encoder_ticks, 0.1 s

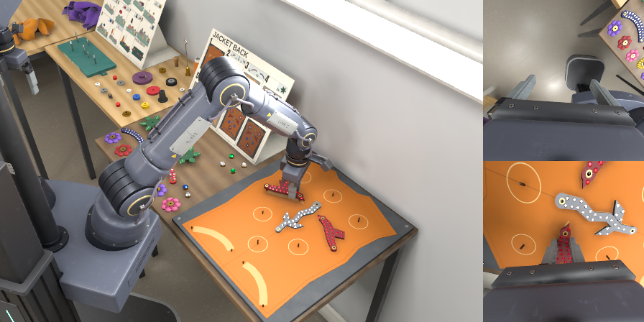R joints 34 33 -18 89 -5 45 55, 368 -551 40, 0 0 -100, -99 16 0, 24. L joints -22 -4 -24 110 -23 74 5, 340 300 259, 0 0 -100, 0 -100 0, 110. Torso joints 502. Base. Camera -645 -695 1086, 71 21 -68, 29 -96 0
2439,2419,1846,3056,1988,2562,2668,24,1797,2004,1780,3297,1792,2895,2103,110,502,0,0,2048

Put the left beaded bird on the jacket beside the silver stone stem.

2442,2427,1847,3057,1991,2552,2666,0,1797,2004,1780,3297,1792,2895,2103,110,502,0,0,2048
